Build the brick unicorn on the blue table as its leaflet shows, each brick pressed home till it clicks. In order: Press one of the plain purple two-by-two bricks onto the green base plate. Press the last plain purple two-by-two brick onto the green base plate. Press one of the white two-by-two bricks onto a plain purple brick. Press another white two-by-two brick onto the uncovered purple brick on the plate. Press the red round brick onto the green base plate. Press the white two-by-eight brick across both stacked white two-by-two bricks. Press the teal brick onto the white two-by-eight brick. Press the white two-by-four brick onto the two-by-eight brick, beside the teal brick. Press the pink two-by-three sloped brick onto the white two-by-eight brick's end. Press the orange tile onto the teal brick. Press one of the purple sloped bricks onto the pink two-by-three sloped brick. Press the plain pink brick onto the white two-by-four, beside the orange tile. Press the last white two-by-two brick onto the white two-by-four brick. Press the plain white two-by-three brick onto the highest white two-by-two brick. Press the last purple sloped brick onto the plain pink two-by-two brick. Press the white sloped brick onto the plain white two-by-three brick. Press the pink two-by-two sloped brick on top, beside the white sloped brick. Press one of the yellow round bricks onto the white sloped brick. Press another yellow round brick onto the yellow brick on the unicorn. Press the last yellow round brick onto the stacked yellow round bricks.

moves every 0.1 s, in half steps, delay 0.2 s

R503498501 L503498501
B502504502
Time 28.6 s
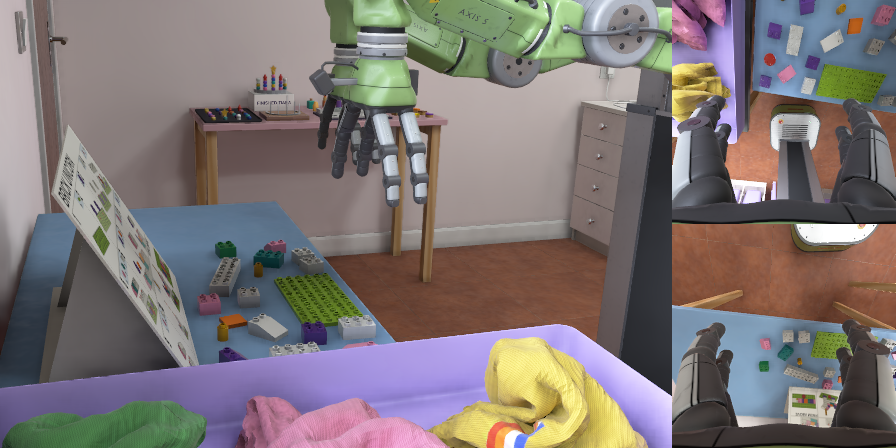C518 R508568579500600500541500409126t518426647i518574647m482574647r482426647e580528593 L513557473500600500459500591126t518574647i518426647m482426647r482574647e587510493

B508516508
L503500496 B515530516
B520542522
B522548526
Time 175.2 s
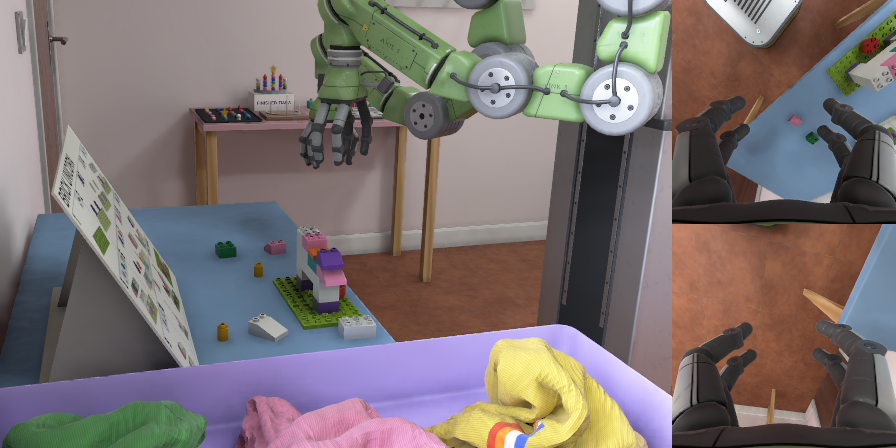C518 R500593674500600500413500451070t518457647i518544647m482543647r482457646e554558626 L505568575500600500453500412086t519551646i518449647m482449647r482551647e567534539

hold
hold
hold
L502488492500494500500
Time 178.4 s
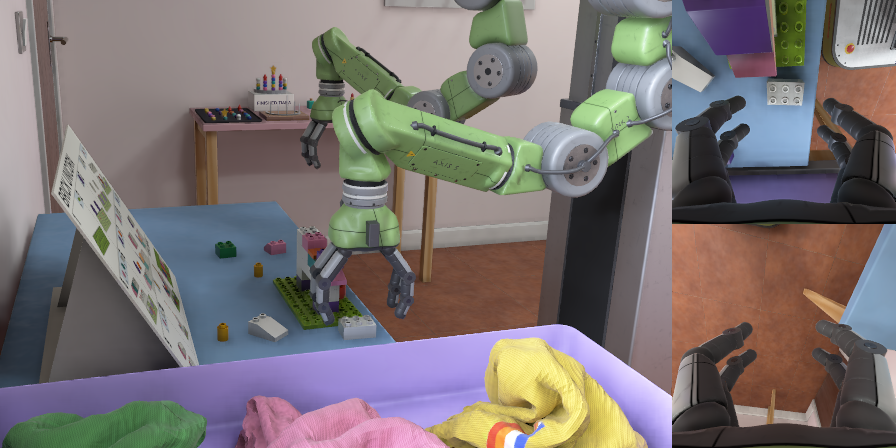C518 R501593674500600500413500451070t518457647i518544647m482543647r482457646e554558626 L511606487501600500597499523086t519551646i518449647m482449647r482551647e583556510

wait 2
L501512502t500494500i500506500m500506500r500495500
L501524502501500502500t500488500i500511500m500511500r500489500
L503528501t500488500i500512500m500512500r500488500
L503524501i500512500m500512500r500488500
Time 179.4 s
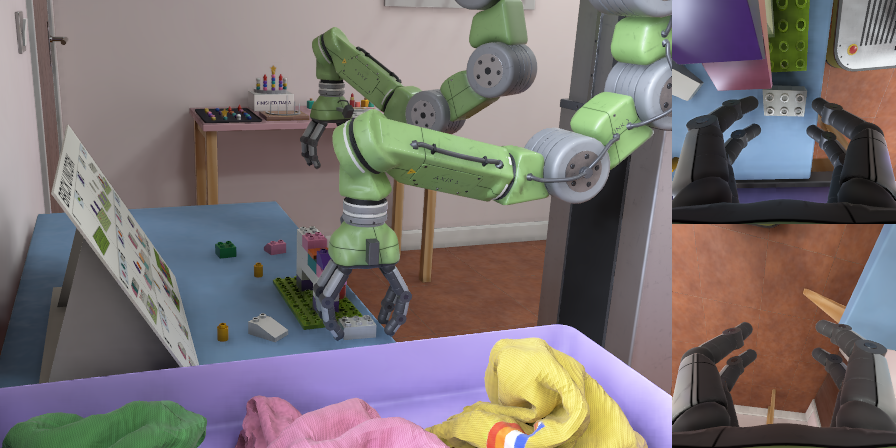C518 R501593674500600500413500451070t518457647i518544647m482543647r482457646e554558626 L511612488500600500597500523059t519538646i518463647m482464647r482537647e584559510

Lt500501500i500500499m500512500r500488500
Lt500498499i500503499m500506500r500494500
Lt500486496i500520494m500513494r500486494
L502496499t500474492i500535486m500526486r500474486
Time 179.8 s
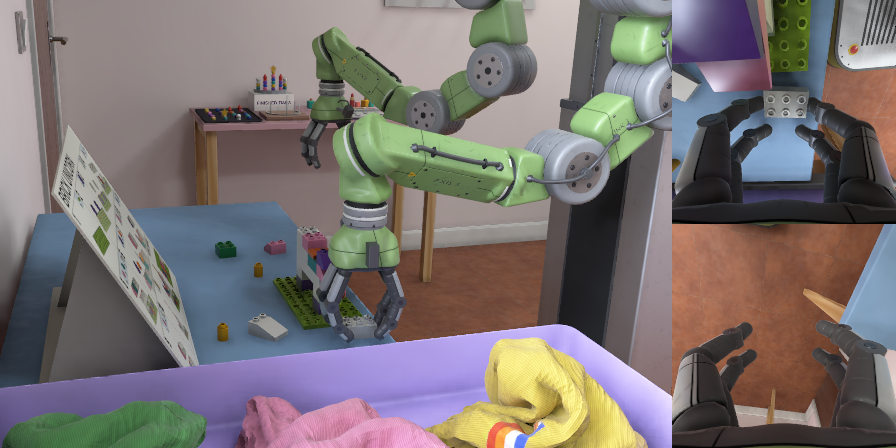C518 R501593674500600500413500451070t518457647i518544647m482543647r482457646e554558626 L511613487500600500597500523044t519532647i518471647m482480647r482520647e584559510

L502484499t500467487i500545478m500533479r500466479
L499468498500502500500m500523486r500477486
L486452496500504500500t500466486i500546476m500523486r500477486
L468442492500508500500
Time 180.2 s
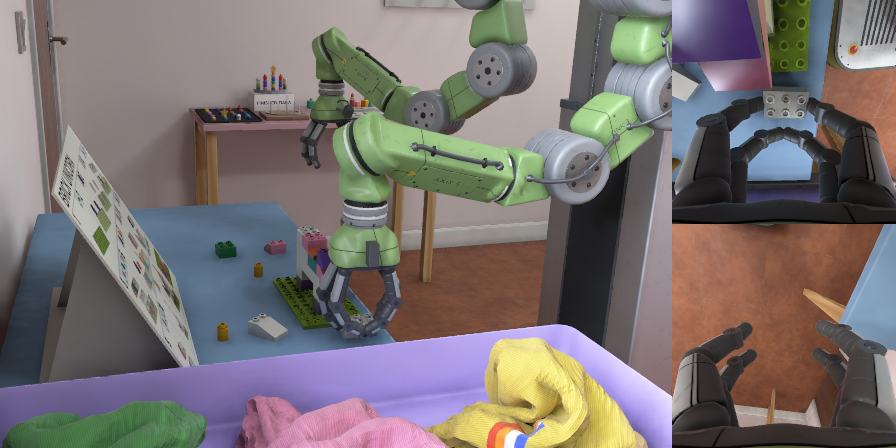C518 R501593674500600500413500451070t518457647i518544647m482543647r482457646e554558626 L511612487500600500597500523041t519530646i518473647m482495640r482505640e584559510

L440442484500514500500
L415450480500520500500
L400458478500524500500
L398462479500528500500
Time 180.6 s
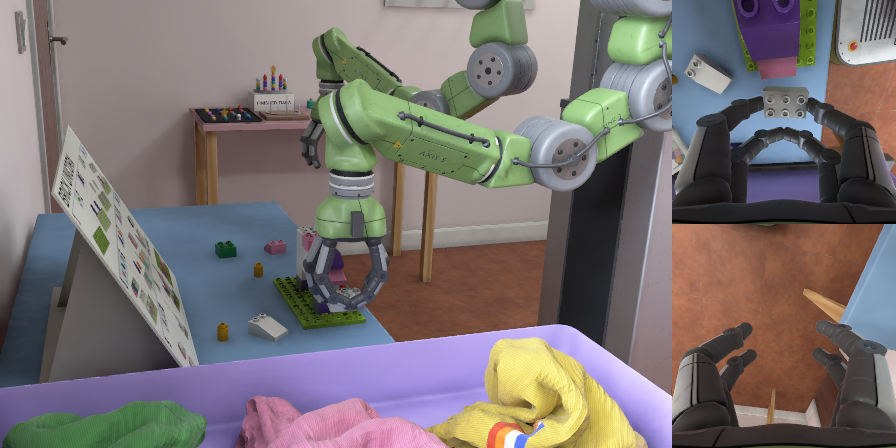C518 R501593674500600500413500451070t518457647i518544647m482543647r482457646e554558626 L504601486500600500599500517040t519529646i518473646m482495640r482505640e576553508

L399464484501532502500
L397466489499534503500
L395466494499540503500
L398466504499546503500
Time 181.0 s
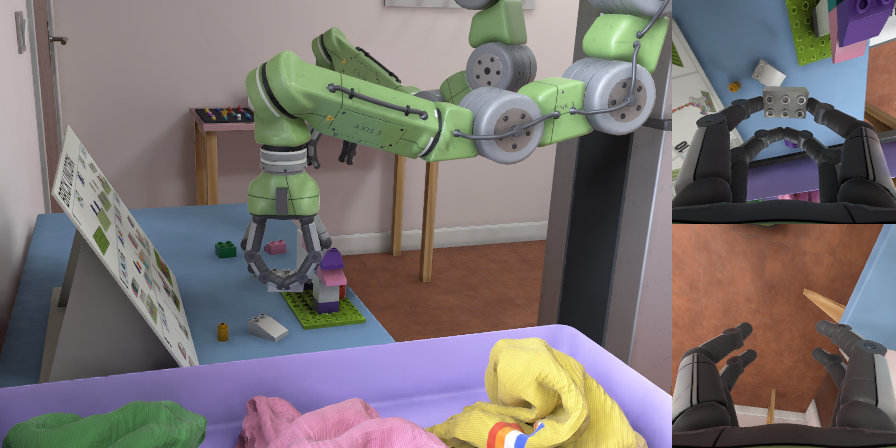C518 R501593674500600500413500451070t518457647i518544647m482543647r482457646e554558626 L482593482501600501600499497040t519529646i518473646m482495640r482505640e555542503

L409466521500552504500
L427466541500560504500
L461468564501564502500e469454528
L497474581501564502500
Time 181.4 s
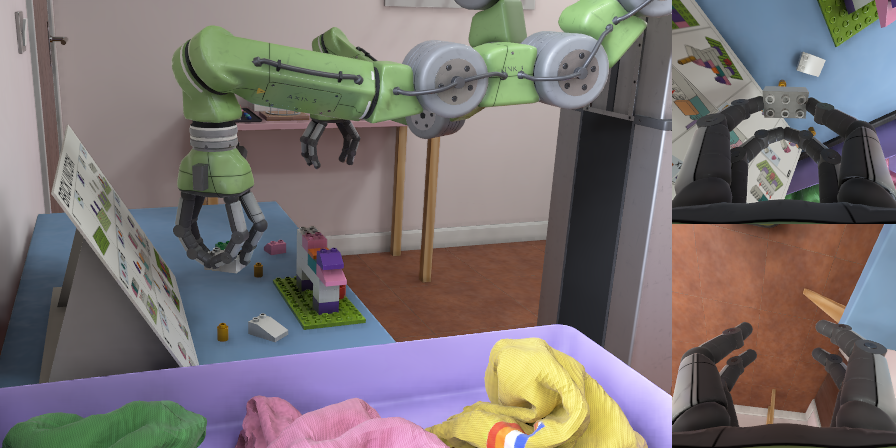C518 R501593674500600500413500451070t518457647i518544647m482543647r482457646e554558626 L460586483501600500593499464040t519529646i518473646m482495640r482505640e535526501

L530482591499556503500
L551488591499548503500
L565490588501542502500
L571494587502536499500
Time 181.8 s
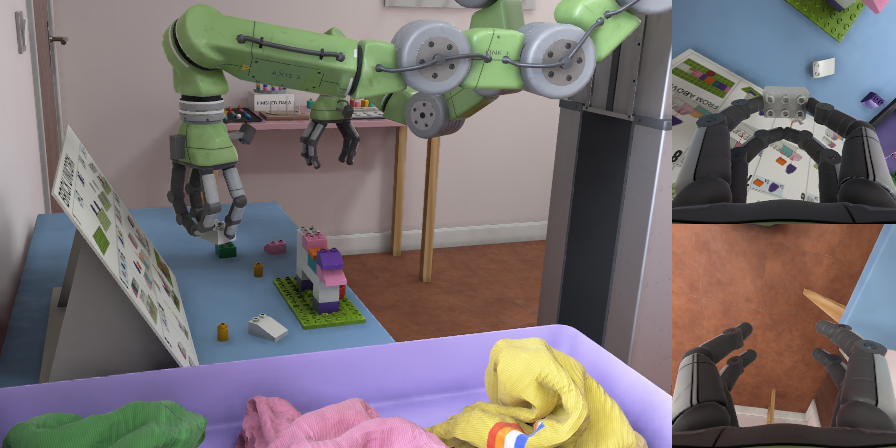C518 R501593675500600500413500451070t518457647i518544647m482543647r482457646e554558626 L457580499500600500568500427040t519529646i518473646m482495640r482505640e534522509

L576500584501532497500
L577502581501528497500
L575506573501524497500
L567510562501520497500
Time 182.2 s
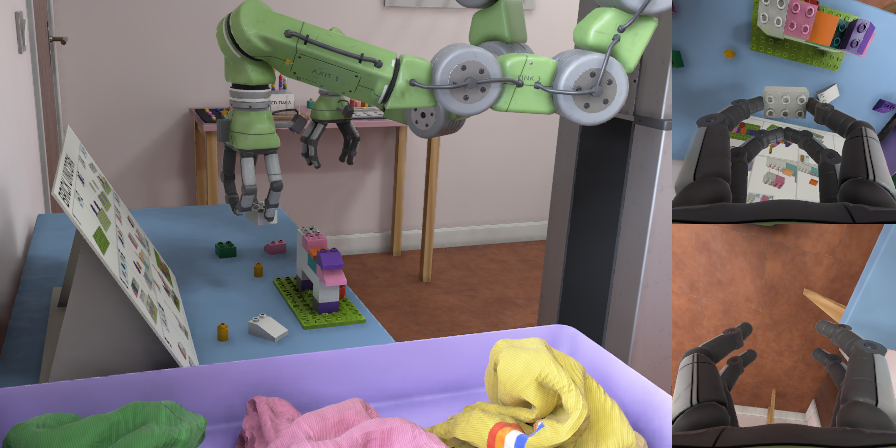C518 R501593674500600500413500451070t518457647i518544647m482543647r482457646e554558626 L472579518499600500545500411040t519529646i518473646m482495640r482505640e549530517

L548516543501514497500
L529520525502508499500
L515520510
L506516503
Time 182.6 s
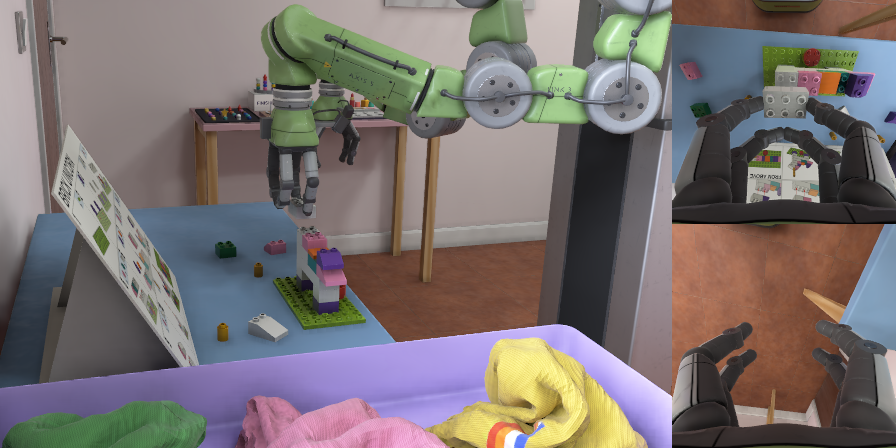C518 R501593675500600500413500451070t518457647i518544647m482543647r482457646e554558626 L485581531499600500531500405040t519529646i518473646m482495640r482505640e560535522

L502508499
L502502499499500498500
Le503476501
Re500502500 L504498498e502478499
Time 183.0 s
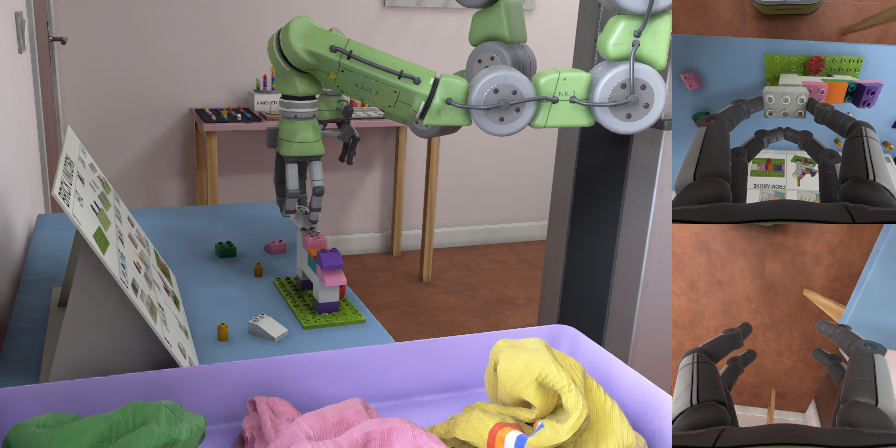C518 R501593674500600500413500451070t518457647i518544647m482543647r482457646e554558626 L487585533500600501530501404040t519529646i518473646m482495640r482505640e562537523

hold
hold
hold
hold
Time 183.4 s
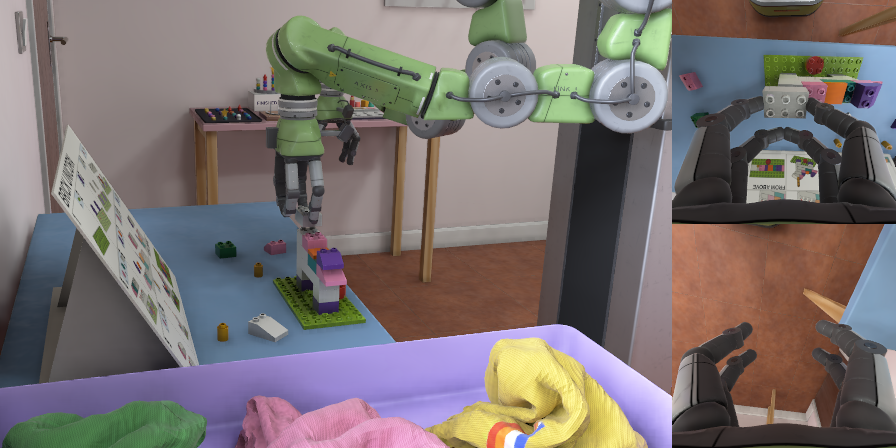C518 R501593675500600500413500451070t518457647i518544647m482543647r482457646e554558626 L487584533500600500530500404040t519529646i518473646m482495640r482505640e562534523

hold
L500502500
L501504502
L501506502
L502506499
L502506499
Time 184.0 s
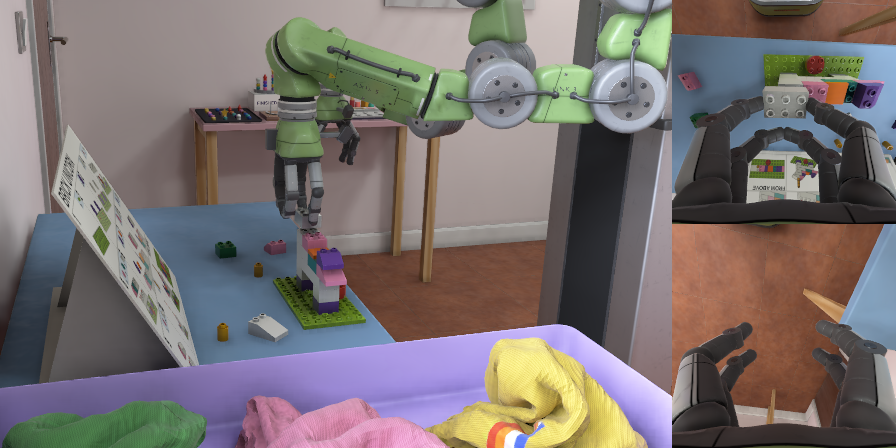C518 R501593674500600500413500451070t518457647i518544647m482543647r482457646e554558626 L487585533500600500530500404040t519529646i518473646m482495640r482505640e562535523

L504504498
L504504498
L502506499
hold
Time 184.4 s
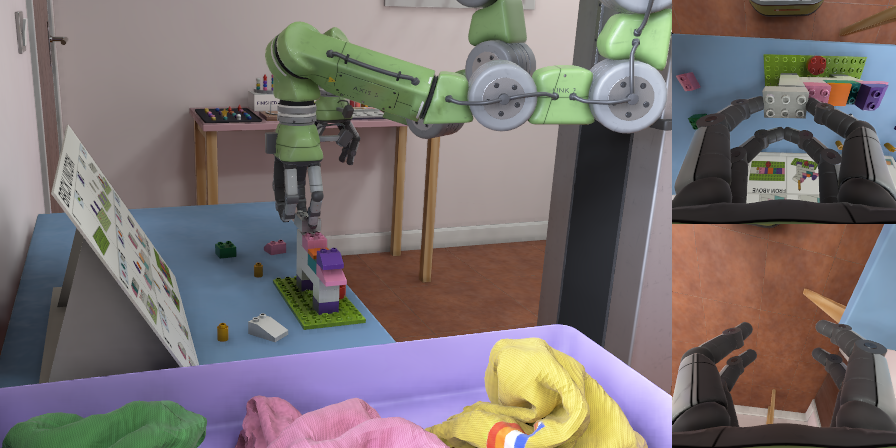C518 R501593674500600500413500451070t518457647i518544647m482543647r482457646e554558626 L486587533501600500530500404040t519529646i518473646m482495640r482505640e562536523

hold
hold
L504510498
L504516498
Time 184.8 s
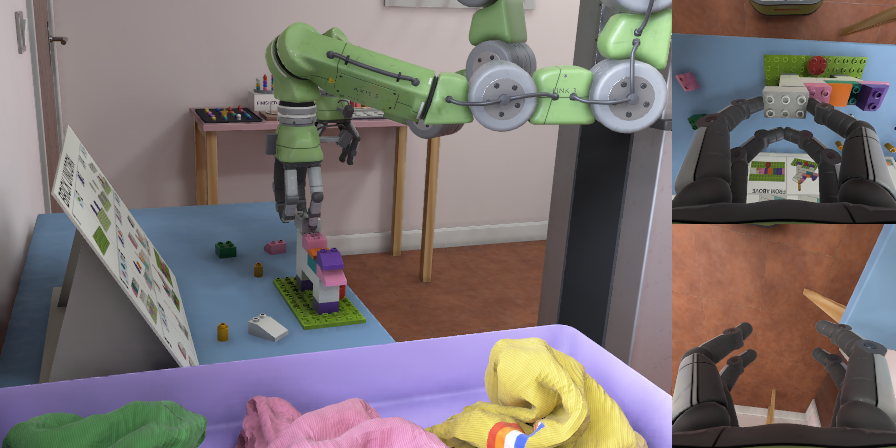C518 R501593674500600500413500451070t518457647i518544647m482543647r482457646e554558626 L486587533501600500530500405040t519529646i518473646m482495640r482505640e562536523

L506520499
L506520499
hold
hold
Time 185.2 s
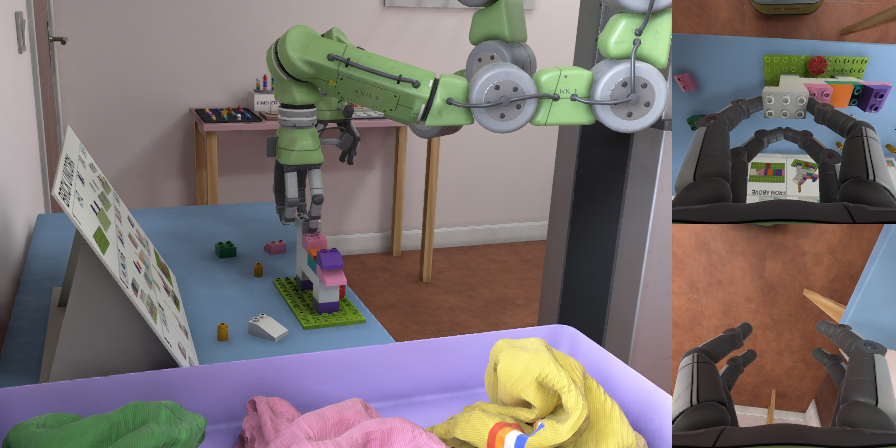C518 R501593674500600500413500451070t518457647i518544647m482543647r482457646e554558626 L487588533500600500530500404040t519529646i518473646m482495640r482505640e562536523

hold
L504516498t500482495i500526492m500512494r500488494
L504512498t500499500i500501500m500501500r500499500
L504510498t500501500i500499500m500499500r500501500
L504506498t500501500i500499500m500499500r500501500
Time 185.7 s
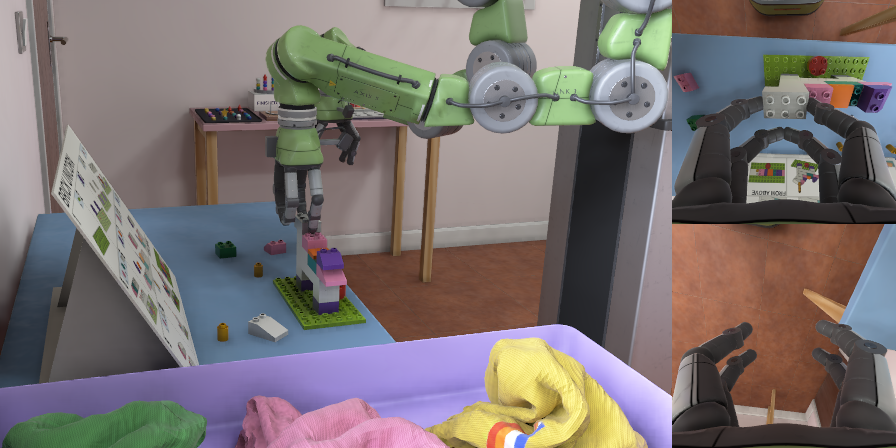C518 R501593675500600500413500451070t518457647i518544647m482543647r482457646e554558626 L487588533500600500530500404040t519529646i518473646m482495640r482505640e562536523

L504500498501500502500t500502500i500499500m500499499r500501499
L504498498t500503500i500499500m500498500r500502500
L502496499t500509500i500492500m500484503r500516503
L502494499t500515501i500486500m500472505r500528505
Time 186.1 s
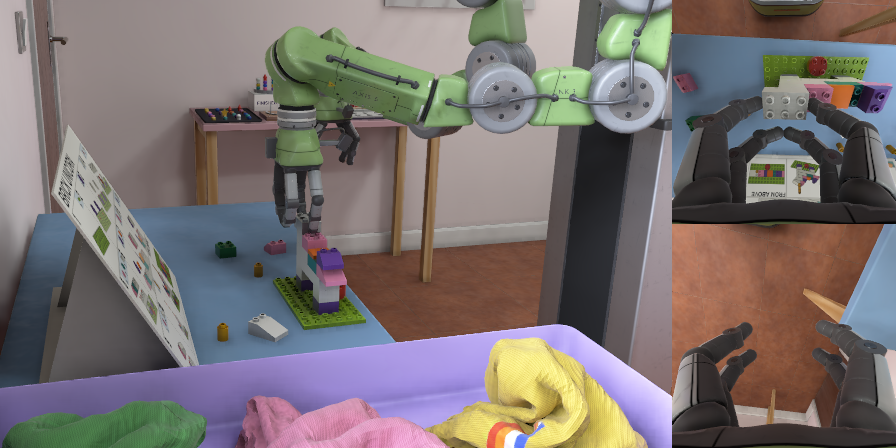C518 R501593674500600500413500451070t518457647i518544647m482543647r482457646e554558626 L487588533501600500530500405046t519532646i518470647m482493641r482507641e562537523

Lt500510501i500490500m500473505r500527505
L502494499t500502500i500496500m500482502r500518502
L502482499t500497500i500501500m500491501
L503470496t500496500i500501500r500504500
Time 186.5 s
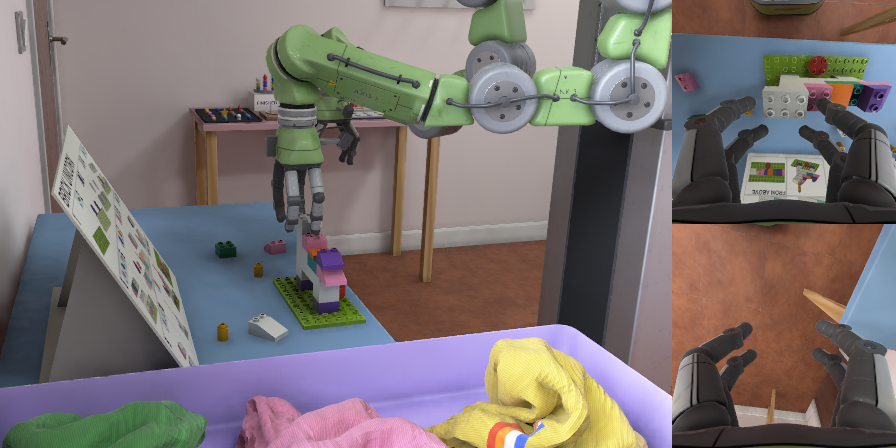C518 R501593674500600500413500451070t518457647i518544647m482543647r482457646e554558626 L487588533500600501530500405067t519543647i518460647m482473645r482527645e562536523

L501462481
L502462461500502500500m500499500
L503472433m500499500r500501500
L502484406500502500500
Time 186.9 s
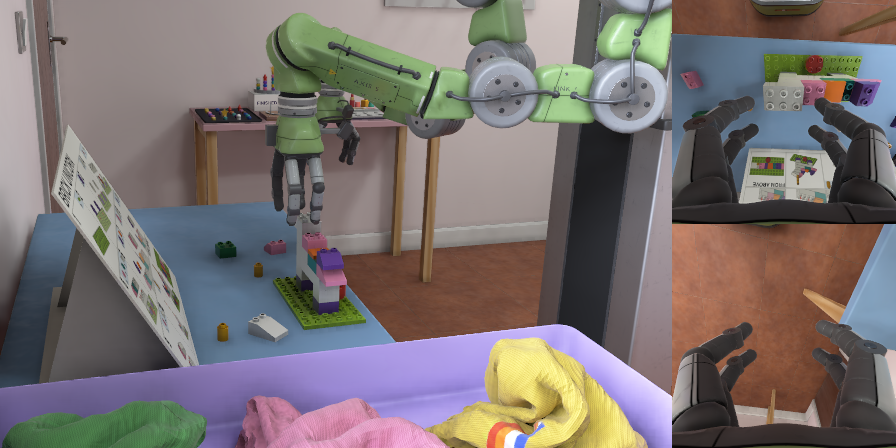C518 R501593674500600500413500451070t518457647i518544647m482543647r482457646e554558626 L486583532500600501530501404066t519541647i518459647m482461647r482539646e562534522

L502496393
L503504390498502501500
L503510390498504501500
L502514393
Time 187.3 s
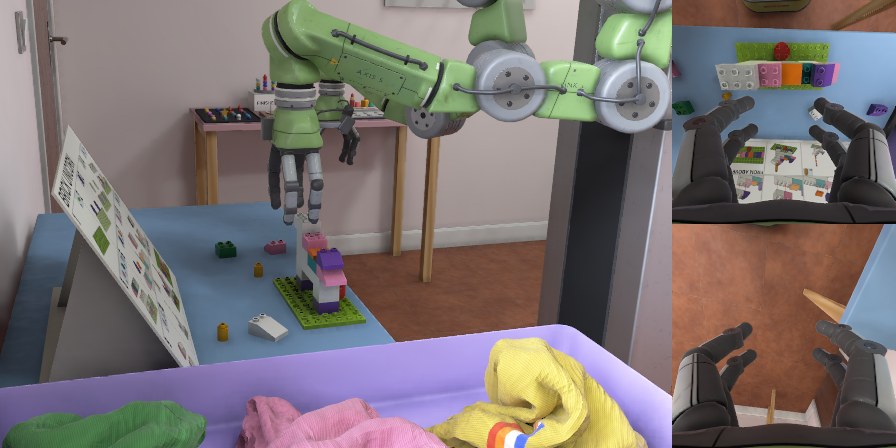C518 R501593674500600500413500451070t518457647i518544647m482543647r482457646e554558626 L486578514500600501528501404065t519541647i518459647m482460647r482540647e562531515

L502518393
L502524393500502500500
L502530393498504501500
L502534397
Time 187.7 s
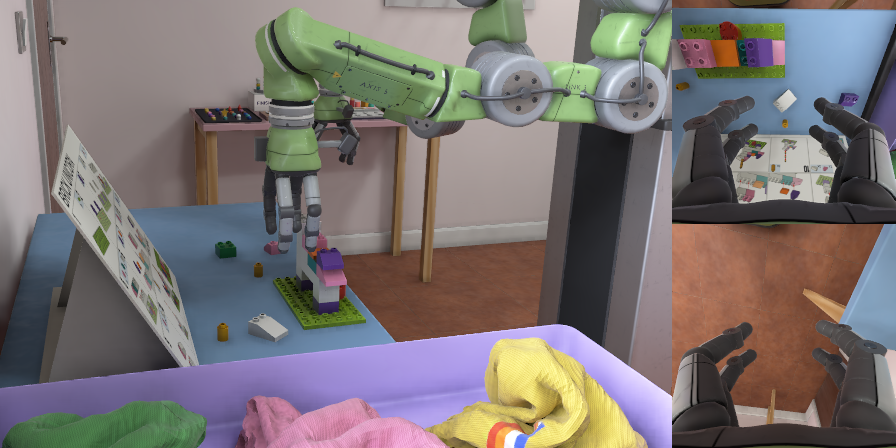C518 R501593674500600500413500451070t518457647i518544647m482543647r482457646e554558626 L486582490500600501527501404065t519541647i518459647m482460647r482540647e560532507

L504542401498502501500
Re500502500 L502548406e483496455
L503558419498502501500
L501562438
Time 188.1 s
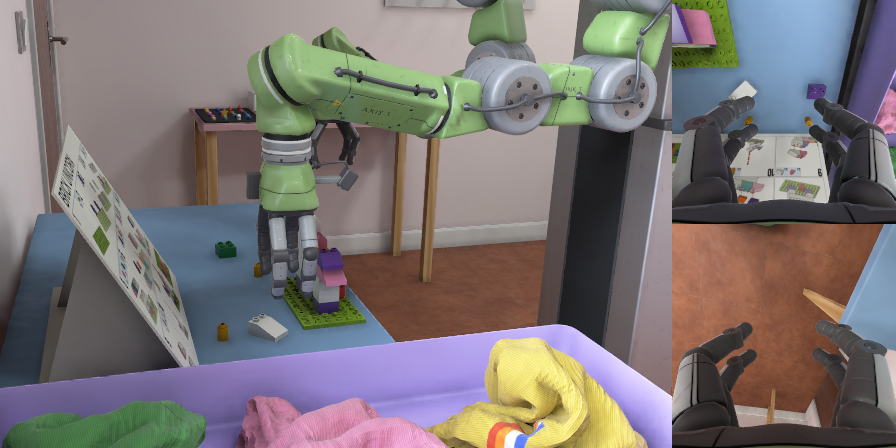C518 R501593674500600500413500451070t518457647i518544647m482543647r482457646e554558626 L486589468500600501524501403065t519541647i518459647m482460647r482540647e557533497

L501556463
L501542484
L501528497
L503516501
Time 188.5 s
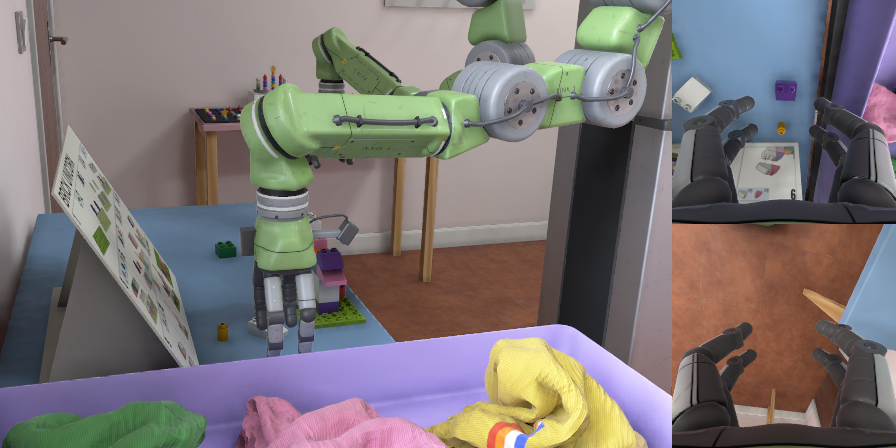C518 R501593674500600500413500451070t518457647i518544647m482543647r482457646e554558626 L485602454501600501523501403065t519541647i518459647m482460647r482540647e553534490

hold
hold
L500500500
hold
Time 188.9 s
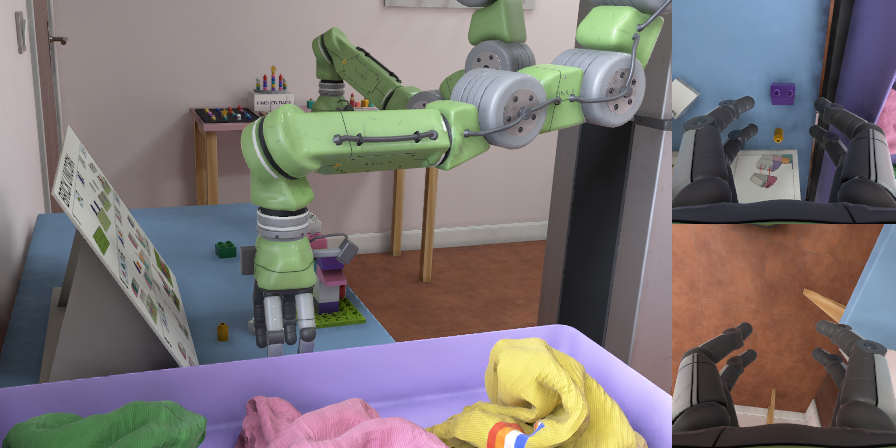C518 R501593674500600500413500451070t518457647i518544647m482543647r482457646e554558626 L486606454500600500523500403065t519541647i518459647m482460647r482540647e553536489

hold
L503498501
hold
hold
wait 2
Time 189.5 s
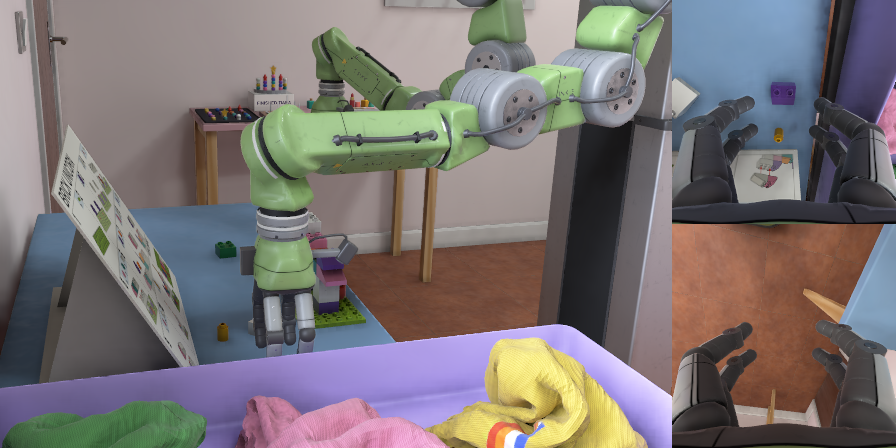C518 R501593674500600500413500451070t518457647i518544647m482543647r482457646e554558626 L485606454500600500523500403065t519541647i518459647m482460647r482540647e553536490

L501512502t500494500i500506500m500506500r500494500
L502524504t500489500i500511500m500511500r500489500
L502528504500502500500t500488500i500512500m500512500r500488500
L501522502t500488500i500512500m500512500r500488500
L502516499t500488500i500512500m500512500r500488500
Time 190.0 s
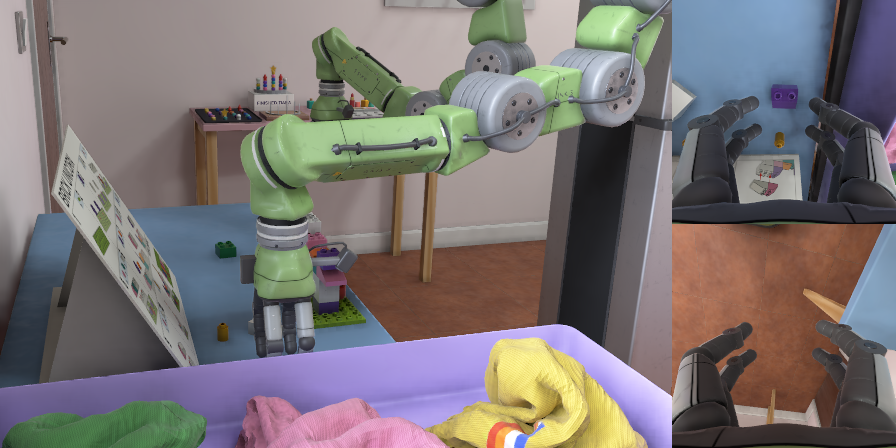C518 R501593674500600500413500451070t518457647i518544647m482543647r482457646e554558626 L485610454500600500523500403050t519533647i518466647m482467647r482533647e553537490

L502510499t500487500i500512500m500513500r500488500
L502506499t500489500i500512500m500512500r500488500
Lt500490496i500516494m500513495r500487495
Lt500480489i500532484m500525486r500475486
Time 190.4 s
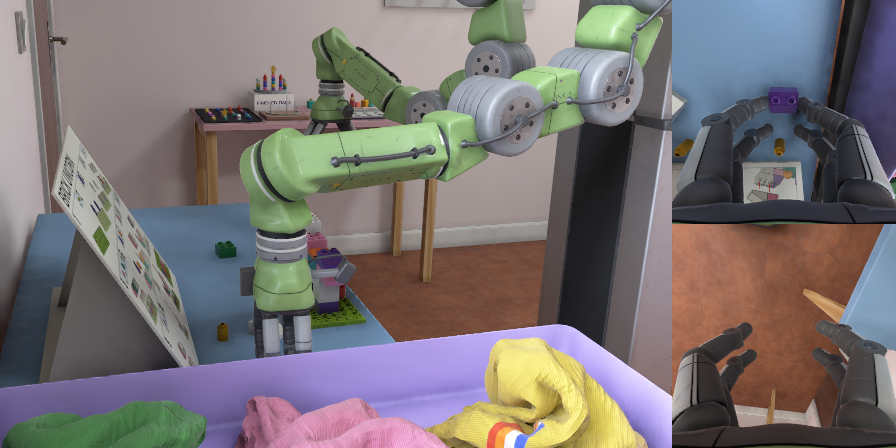C518 R501593674500600500413500451070t518457647i518544647m482543647r482457646e554558626 L485613454500600500523500403028t519521647i518477647m482480647r482521647e553538489

L503502501t500472484i500542475m500531479r500469480
L503486501m500523484r500477485
L503468501t500468484i500543475m500525484r500475485
L504440507501494502500m500525485
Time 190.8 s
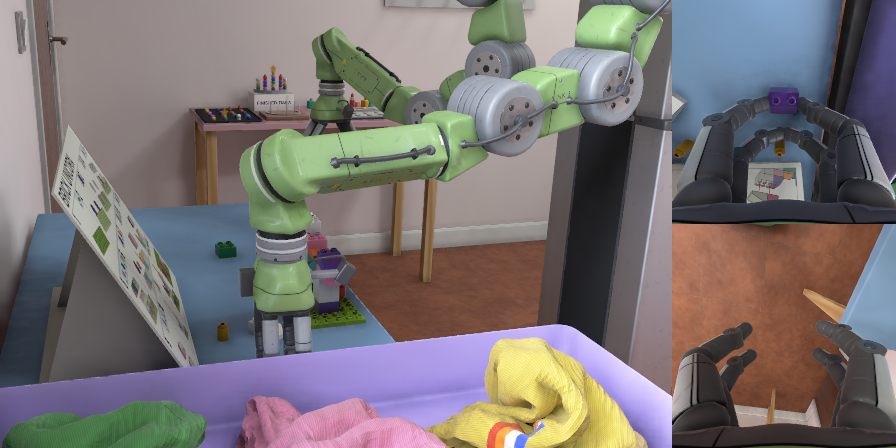C518 R501593674500600500413500451070t518457647i518544647m482543647r482457646e554558626 L485613454500600500523500403025t519519646i518479646m482495641r482505640e553538489

L506420520500486500500
L508414541500472500500
L510418561500458500500
L513430575502446499500
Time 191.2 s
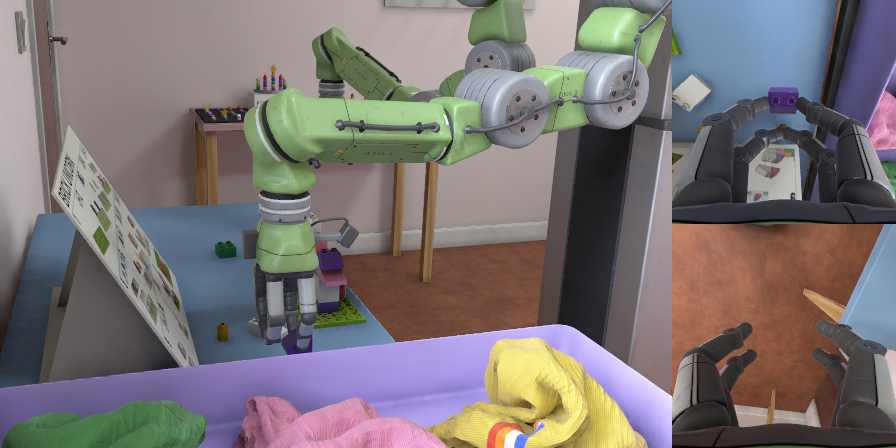C518 R501593674500600500413500451070t518457647i518544647m482543647r482457646e554558626 L486600457499600500530500405024t519519646i518479646m482495641r482505641e555536491

L514440581502442499500
L514450586501440497500
L514458586501438497500
L515464587502436499500
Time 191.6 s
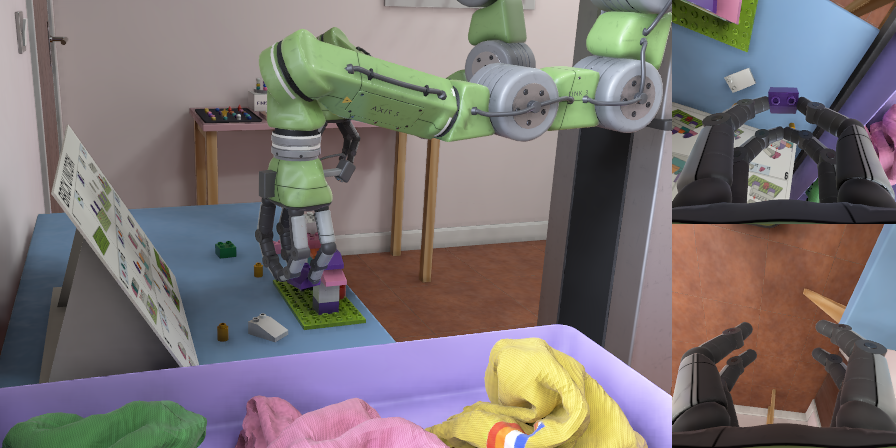C518 R501593674500600500413500451070t518457647i518544647m482543647r482457646e554558626 L488585473499600499564500423024t519519646i518479646m482495641r482505641e560535499

L516468589502436499500
L514472590502434499500
L514478590502434499500
L516482589502434499500
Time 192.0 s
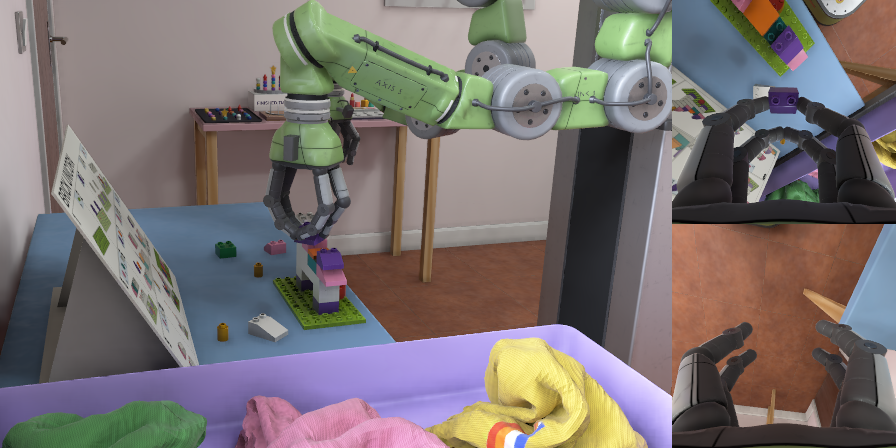C518 R501593674500600500413500451070t518457647i518544647m482543647r482457646e554558626 L491578492499600499592500460024t519519646i518479646m482495641r482505641e564536507

L516488589502436499500
L515498583502440499500
L513508572502448499500
L509520547500464500500
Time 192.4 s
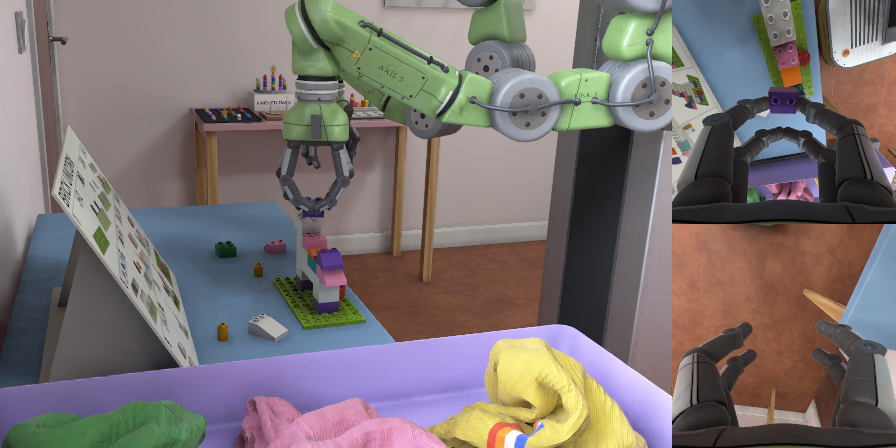C518 R501593674500600500413500451070t518457647i518544647m482543647r482457646e554558626 L494575511500600499600500507024t519519646i518479646m482495641r482505641e567538514

L507526526501482502500
L505524509503492501500
L503516501
hold
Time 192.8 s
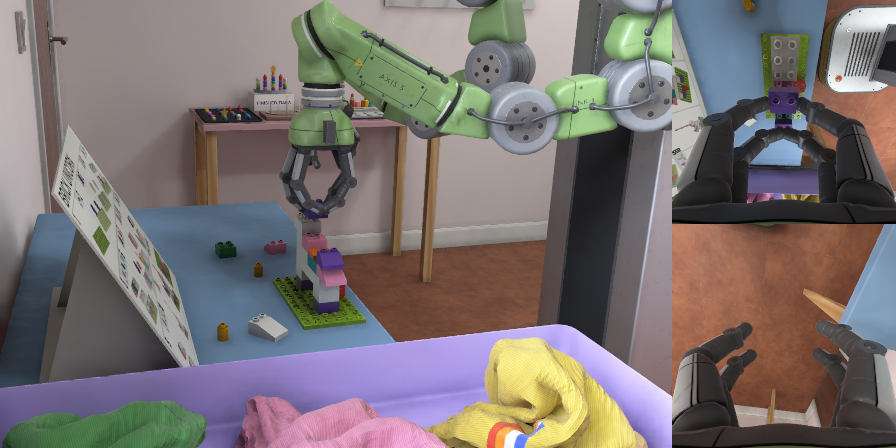C518 R501593674500600500413500451070t518457647i518544647m482543647r482457646e554558626 L496579520500600499595501530024t519519646i518479646m482495641r482505641e568543518

L502500499500502500500
hold
hold
hold
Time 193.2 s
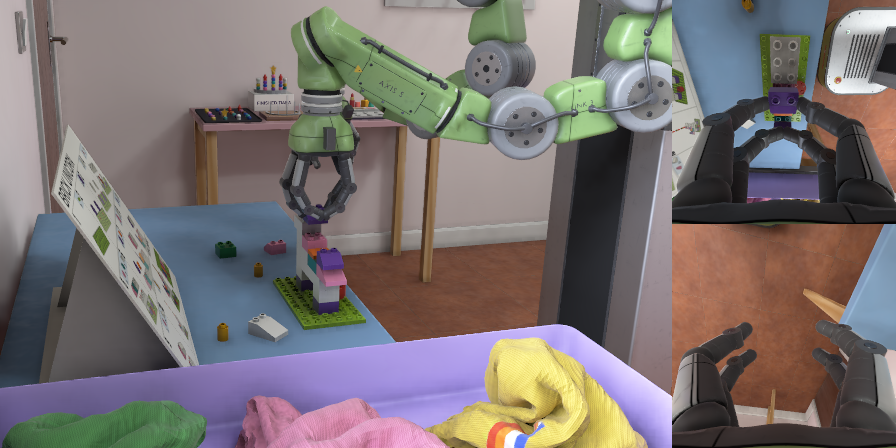C518 R501593674500600500413500451070t518457647i518544647m482543647r482457646e554558626 L496581520500600500595500530024t519519646i518479646m482495641r482505641e568545518

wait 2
L502504499
L502512499500502500500
L502514499
L503514501
L503512501
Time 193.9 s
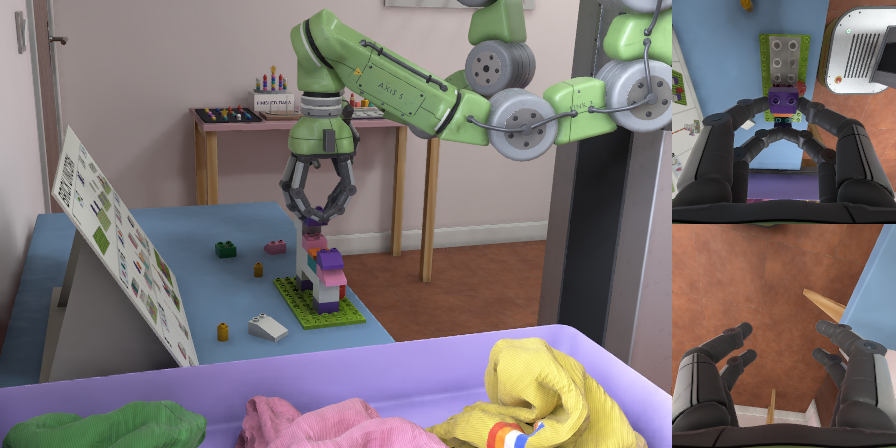C518 R501593674500600500413500451070t518457647i518544647m482543647r482457646e554558626 L496582520500600500596500530024t519519646i518479646m482495641r482505641e568546518

L501510502
L501508502
L502508499
L504506498
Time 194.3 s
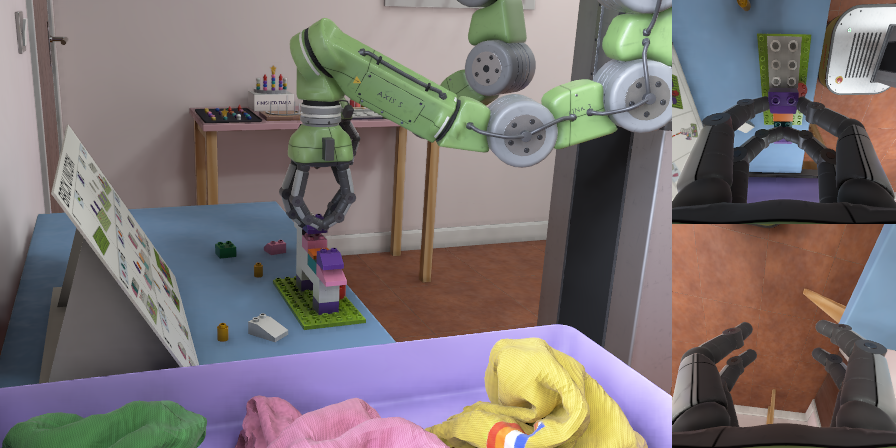C518 R501593674500600500413500451070t518457647i518544647m482543647r482457646e554558626 L495585520500600500596500529024t519519646i518479646m482495641r482505641e568548518

L504504498
L502506499
L502506499
hold
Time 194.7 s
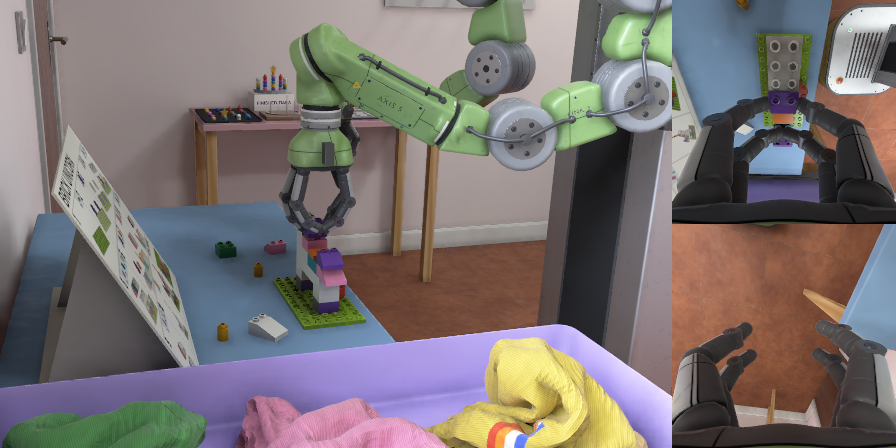C518 R501593674500600500413500451070t518457647i518544647m482543647r482457646e554558626 L496587521500600500596500529024t519519646i518479646m482495641r482505641e568549518

hold
hold
L504510498
L504516498
L504518498
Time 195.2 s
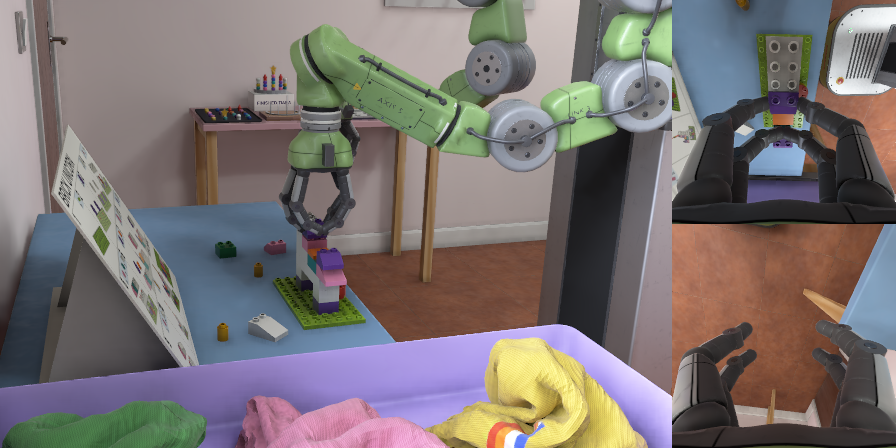C518 R501593674500600500413500451070t518457647i518544647m482543647r482457646e554558626 L495587521500600500596500529024t519519646i518479646m482495641r482505641e568549518

L506518499
hold
L504518498t499470485i501544475m500525484
hold
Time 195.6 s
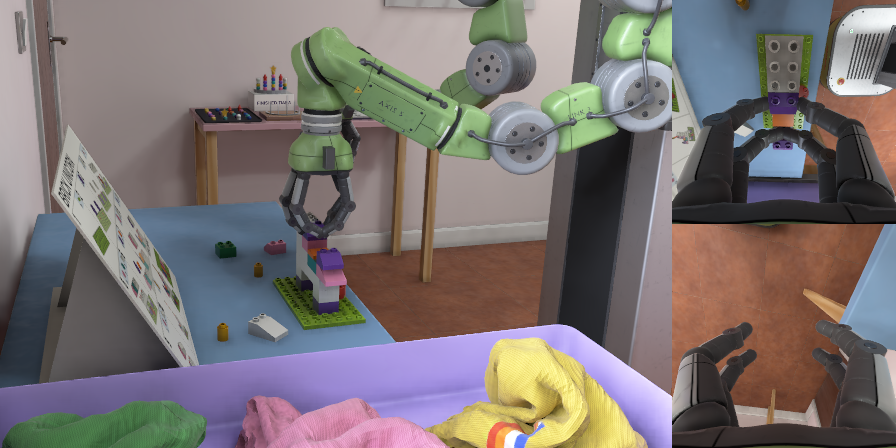C518 R501593674500600500413500451070t518457647i518544647m482543647r482457646e554558626 L496588521499600500596501529024t519519646i518478646m482495641r482505641e569551518

hold
L504514498t500476490i500534484m500519489r500481489
L504510498t500492498i500513497m500507497r500493497
L504506498498500501500t500501500i500500501m500499500r500501500
L504502498t500501500i500499500e505496502
Re500500500 L502500499500502500500t500501500i500499500m500499500r500501500e503490501
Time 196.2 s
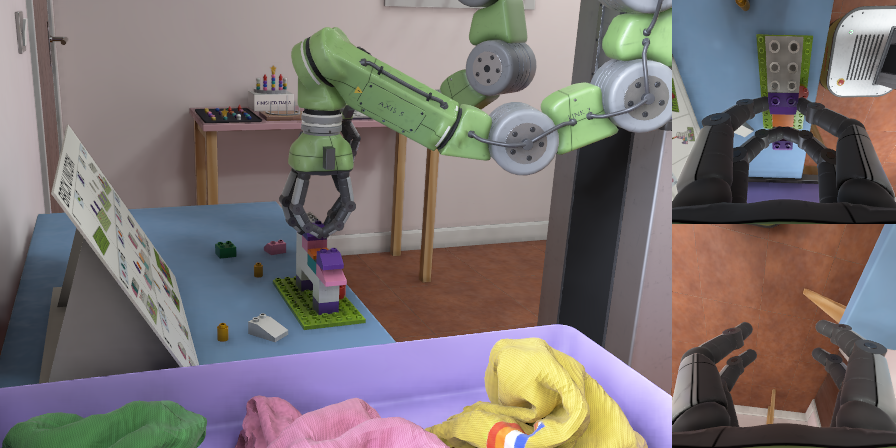C518 R501593675500600500413500451070t518457647i518544647m482543647r482457646e554558626 L495588521499600501596500530025t518519646i518478646m482495642r482505641e568551518

L502492499t500502500i500499500m500499500r500501500
L504480498t500505499i500495499m500492501r500508501
L502470499t500511500i500489499m500481503r500519503
L499470494500512500500t500515500i500485500m500474504r500525504
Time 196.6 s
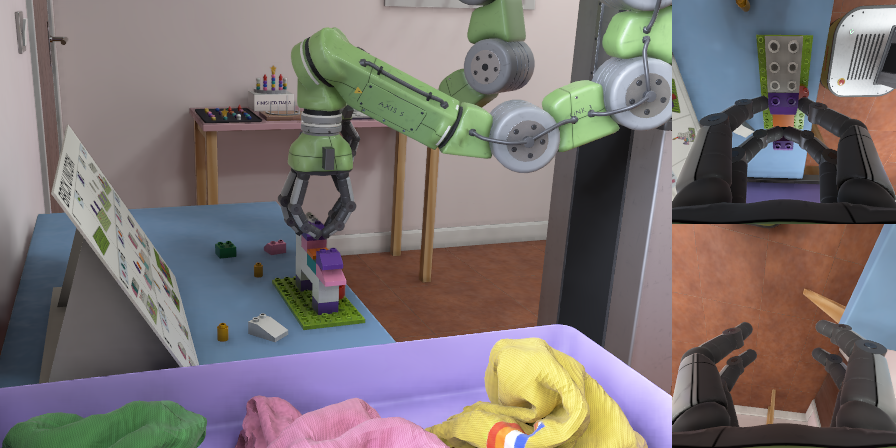C518 R501593674500600500413500451070t518457647i518544647m482543647r482457646e554558626 L495588521499600501596501529030t518522647i518476647m482492642r482508642e569549518

L494474489500526500500t500517500i500483500m500474503r500526503
L488484482500546500500t500510500i500490500m500482501r500519501
L481494474500564500500i500496500r500511501
L479502468500574500500m500495500
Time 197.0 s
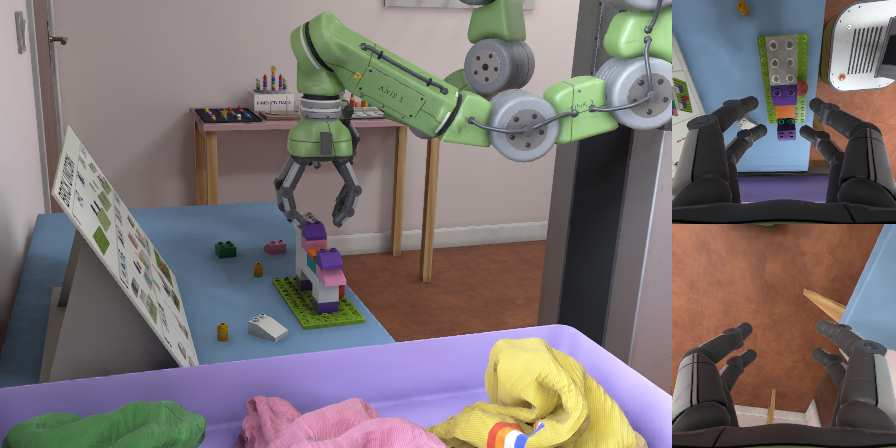C518 R501593674500600500413500451070t518457647i518544647m482543647r482457646e554558626 L495582520499600501598501520061t518538646i518461647m482468646r482532646e568545518

L477506469500578500500
L477508469498580501500
L478510471498580501500
L480512470501580502500
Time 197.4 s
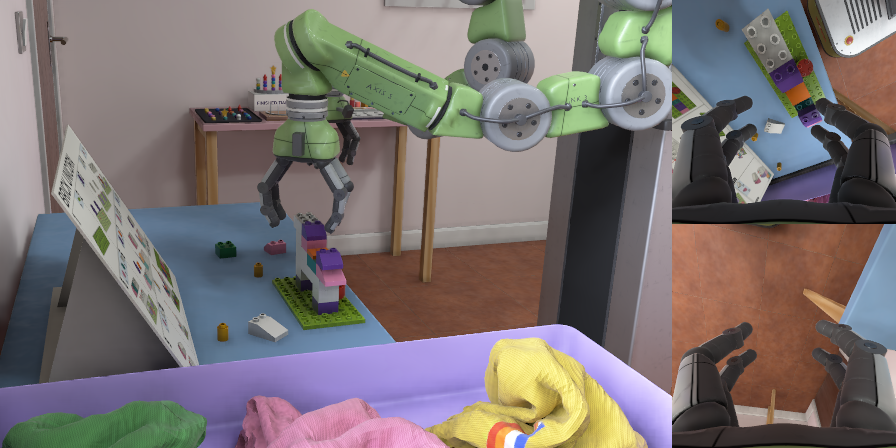C518 R501593674500600500413500451070t518457647i518544647m482543647r482457646e554558626 L490582514500600501595500468070t518543646i518457647m482458646r482543647e564541515

L479514468501578502500
L479518468498578501500
L479520468498580501500
L477520469499580503500
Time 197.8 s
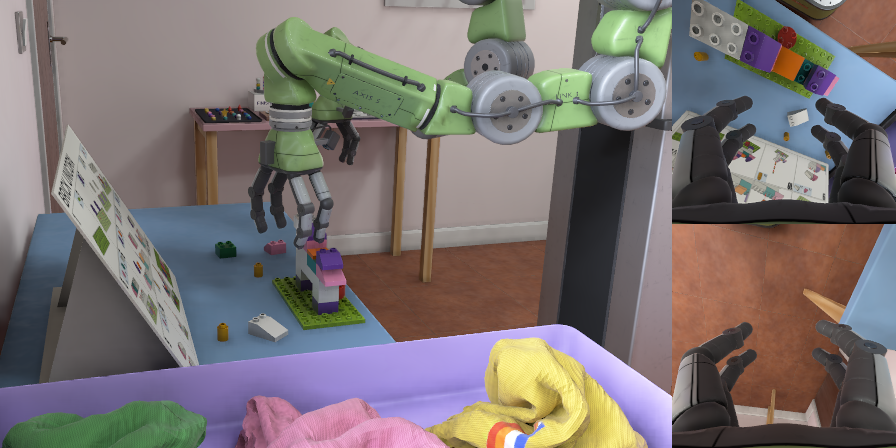C518 R501593674500600500413500451070t518457647i518544647m482543647r482457646e554558626 L484585507500600501561501421070t518543646i518457647m482458646r482543647e559538513

L477524469501578502500
L479528468498578501500
L480534470499578503500
L481542472501572502500
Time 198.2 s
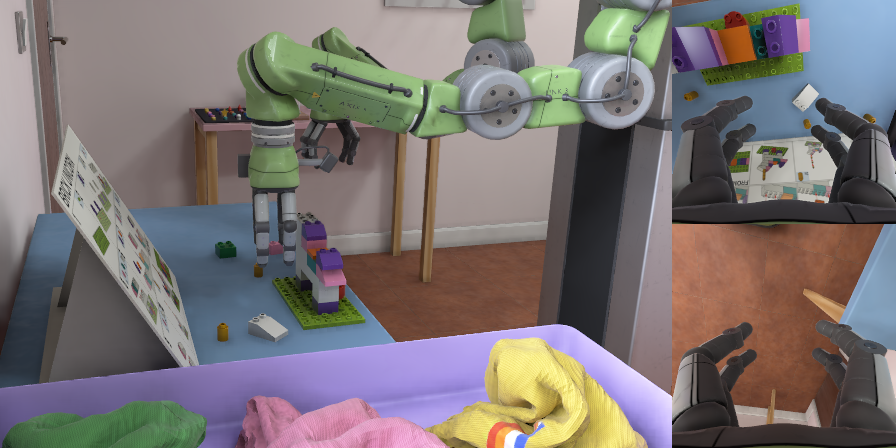C518 R501593674500600500413500451070t518457647i518544647m482543647r482457646e554558626 L479590501501600501506501400070t518543646i518457647m482458646r482543647e555536510

L482548475501564502500
L489548483499544503500
L495542491499524503500
L500528496499510503500
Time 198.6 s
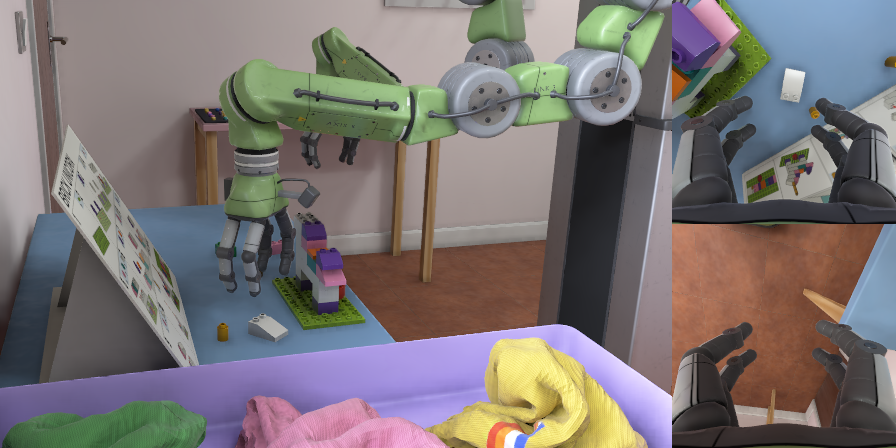C518 R501593674500600500413500451070t518457647i518544647m482543647r482457646e554558626 L474599495501600501454501411069t518543646i518457647m482458646r482543647e550536508

L503516496
L504508500
hold
hold
